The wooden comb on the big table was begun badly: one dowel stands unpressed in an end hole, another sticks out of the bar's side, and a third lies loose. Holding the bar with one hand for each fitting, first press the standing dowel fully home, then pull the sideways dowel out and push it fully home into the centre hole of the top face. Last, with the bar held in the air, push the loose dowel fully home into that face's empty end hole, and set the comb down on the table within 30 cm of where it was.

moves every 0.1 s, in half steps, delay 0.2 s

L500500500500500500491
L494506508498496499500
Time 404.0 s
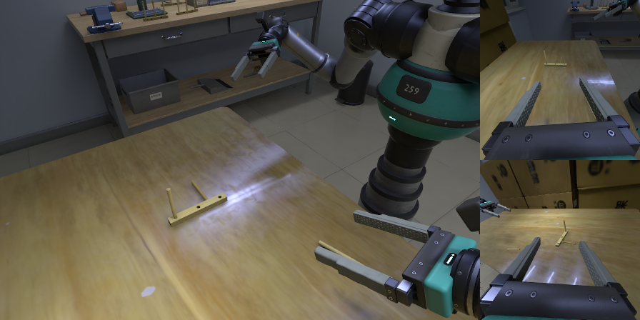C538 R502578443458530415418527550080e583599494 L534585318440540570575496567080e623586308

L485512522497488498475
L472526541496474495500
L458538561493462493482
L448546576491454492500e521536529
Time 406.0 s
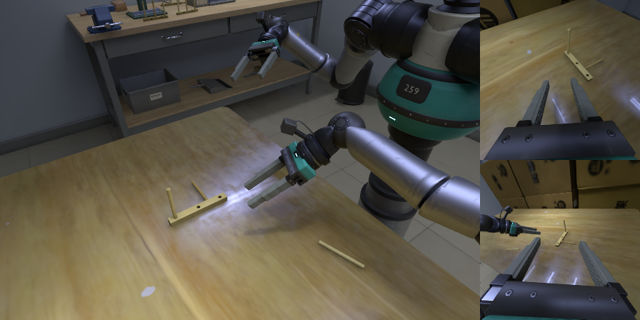C538 R502578443458530415418527550080e583599494 L502613365423563490486499599044e589578316

L447548582503454485500e394482638
L452540574503458488500e416472634
L465530556503466492500e445472610
L477522540503478495500e468482580
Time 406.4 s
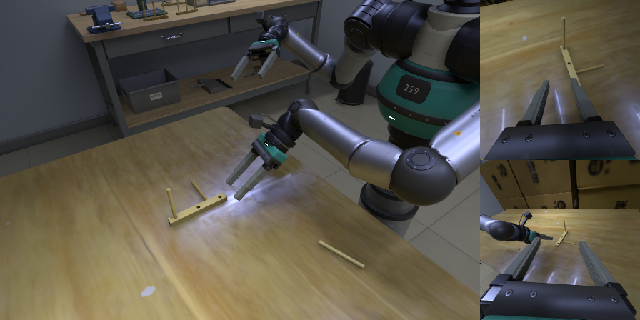C538 R502578443458530415418527550080e583599494 L492622379435569469457500590044e569575337

L489510519502490497500e486486539
Le494490513
hold
L500502500502500501500
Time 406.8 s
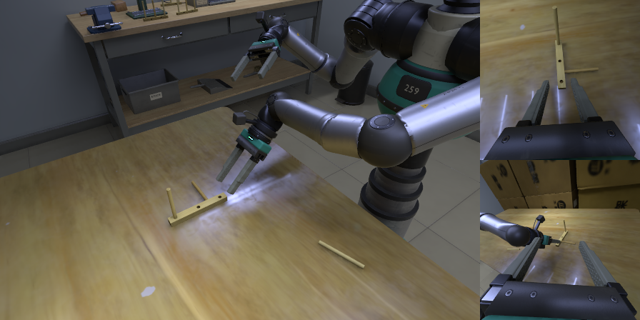C538 R502578443458530415418527550080e583599494 L487625386442572461445501583044e560571355

hold
L500500500
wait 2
L497506498500500500497
L492516497500500500494
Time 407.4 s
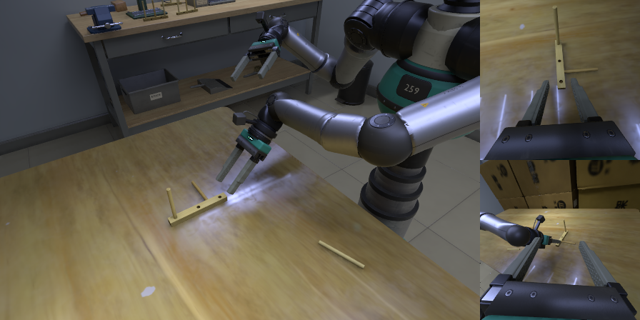C538 R502578443458530415418527550080e583599494 L487626386442572462445500583044e560570355

L489526495
L486534493
L486534493498500499500
L489526495
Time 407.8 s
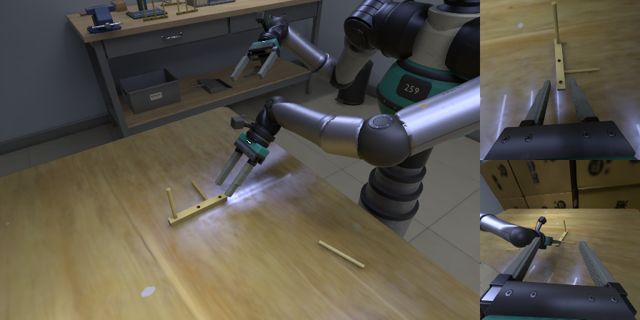C538 R502578443458530415418527550080e583599494 L486629386442572462445500583038e560572356

L494516498500502500500
L498508499500502500497
L498504499500500500500
hold
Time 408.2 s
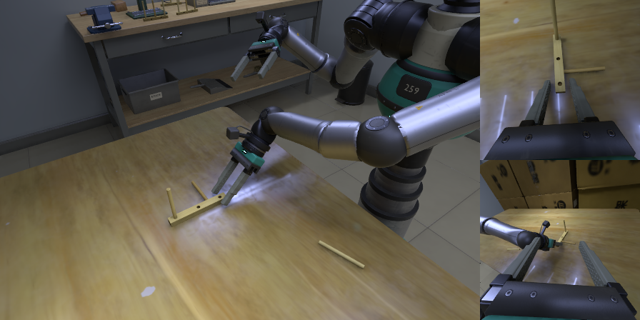C538 R502578443458530415418527550080e583599494 L483634385442572461445501584038e561574358

hold
L501500498500500500465
hold
hold
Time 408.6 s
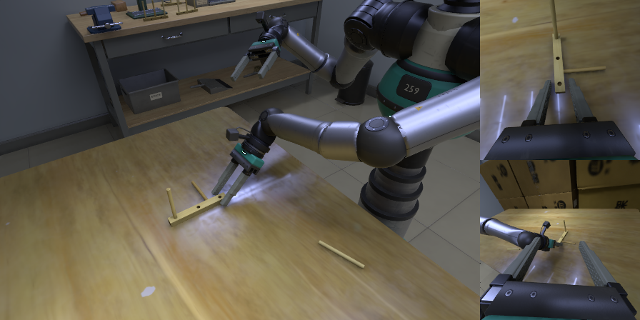C538 R502578443458530415418527550080e583599494 L483635385442572461445501584035e561574359

hold
L500498500
L500488500
L500478500
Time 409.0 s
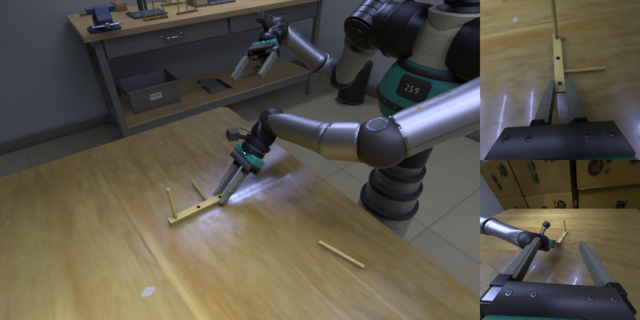C538 R502578443458530415418527550080e583599494 L483635384442572461445501584020e561574358

L500474500
L500476500
L499484502
hold
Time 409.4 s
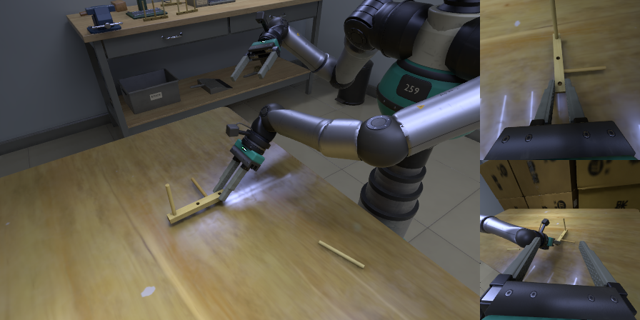C538 R502578443458530415418527550080e583599494 L483631384442572462445501584019e560572357

hold
hold
R491506484504500501494 L502496489500510500500
R482514466507502500481 L504492476500522500500
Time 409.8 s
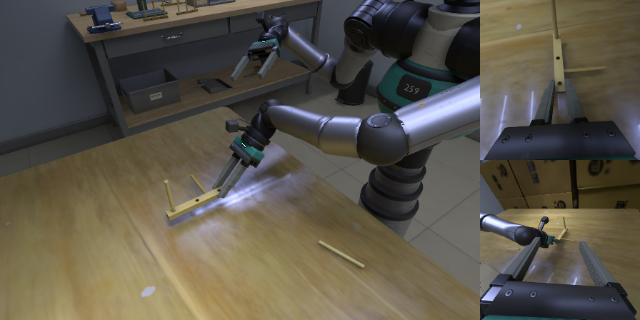C538 R502578443458530415418527550080e583599494 L483629384442572461445501584019e560571357

R469526438514502500500 L505490457502538501500
R459536419520502499479 L507492444502552501500
R450540406523504499500 L508498435500560500500
R450540403523504499488 L511504435500564500500e559466388
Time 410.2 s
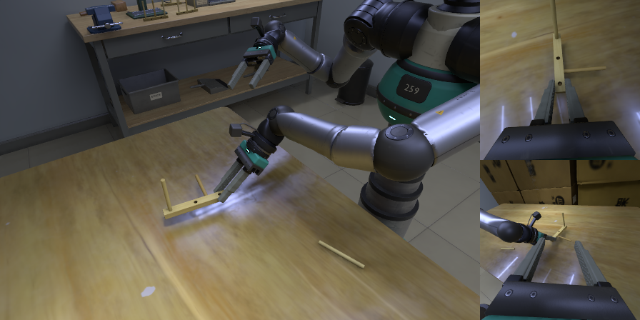C538 R497583433457537417418523553057e580598495 L484628378435572475464500593019e563570345

R449540400523502499500 L512506433500566500500e558456404
R450540403523502499500 L511508435501564498500
R453538413523504499500e393472473 L508512445501554498500
R456534422518504498500 L508516457500544500500
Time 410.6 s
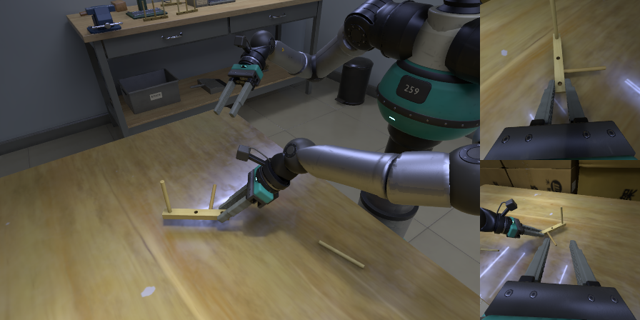C538 R487591412457550425419515557040e561593497 L487629364431572507510500599019e575563321

R459530429517502497500 L506516466500534500500
R464528435516500498500 L499514473502522501500e477450516
R467528439514500497500 L495514479499512502500e494500505
R467530434515500496500 L498516489499510502500e518542488
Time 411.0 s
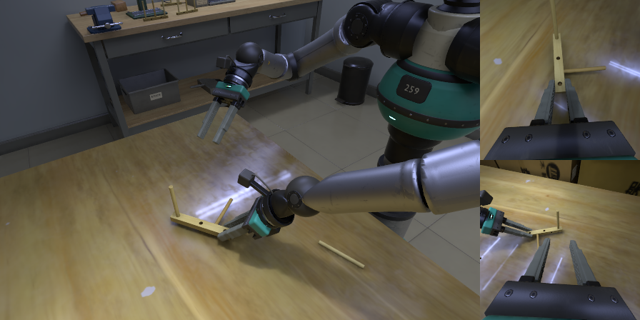C538 R478599396457561434420508560040e540589489 L488632355437572528540499592019e578551315

R460534420518500495500 L504514493e519546486
R456534415518500495500 L502508497
R465528428515500496500
R476520450511500498500 L501502503500502500500
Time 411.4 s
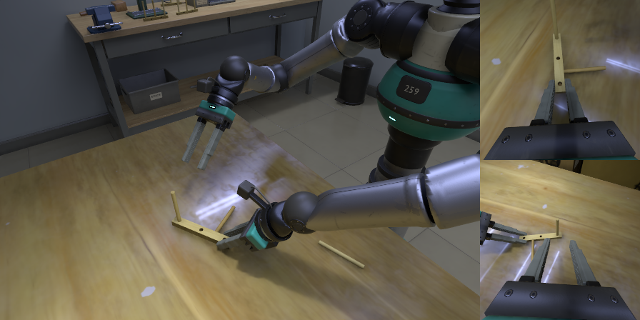C538 R470606380459570442420503560040e527591471 L488635353438572531545500589019e579555315

R488510475
hold
R500502500500500500500
hold
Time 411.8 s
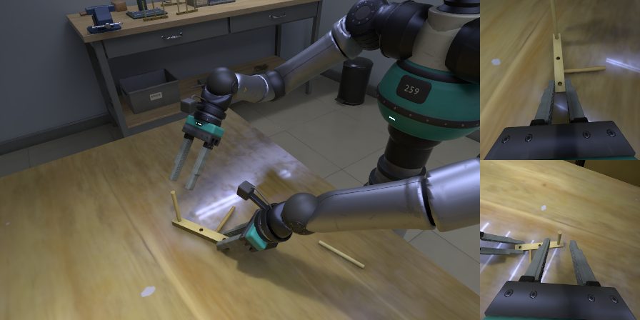C538 R466609371460574446420500560040e522590457 L488635353438572532545500589019e579556315

hold
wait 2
R498504496500500500497
R494512491500500500491
R488522485
